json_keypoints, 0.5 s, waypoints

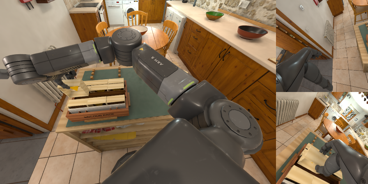R 551 14 249, 13 -8 -99, 85 -50 15, 41, tips 15 18 124, 23 74 125, 6 74 125, -9 40 59, -20 38 57. L 459 430 530, 0 -1 -100, -100 0 0, 96, tips 15 12 123, 21 -106 124, 4 -106 125, -13 -107 122, -28 -104 102. Base. Head -38 50. Camera 55 -44 604, 50 -39 -77, -61 -79 0
{"right": {"points": [535.5, 22.7, 367.7, 525.0, 28.9, 244.5, 576.9, -1.8, 253.6], "thumb": [15.3, 18.4, 124.4], "index": [23.3, 74.3, 125.3], "middle": [6.4, 74.5, 125.0], "ring": [-9.5, 40.0, 58.9], "little": [-20.1, 37.5, 56.7]}, "left": {"points": [459.6, 430.3, 649.9, 401.1, 429.6, 530.2, 517.1, 429.6, 529.7], "thumb": [15.0, 12.0, 123.1], "index": [21.1, -105.7, 124.2], "middle": [4.0, -106.2, 125.3], "ring": [-12.6, -106.9, 121.5], "little": [-28.1, -104.4, 102.2]}, "base": [0.0, 0.0, 0.000], "head": [-0.659, 0.876]}

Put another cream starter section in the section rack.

{"right": {"points": [537.6, 23.0, 343.5, 533.2, 25.5, 221.4, 572.7, 2.1, 228.3], "thumb": [16.6, 36.0, 121.3], "index": [22.4, 65.5, 123.7], "middle": [6.2, 66.6, 123.0], "ring": [-9.6, 40.1, 58.7], "little": [-19.4, 37.5, 57.1]}, "left": {"points": [459.5, 430.4, 650.0, 401.1, 429.8, 530.2, 517.1, 429.8, 529.8]}, "base": [0.1, 0.0, 0.000], "head": [-0.662, 0.875]}
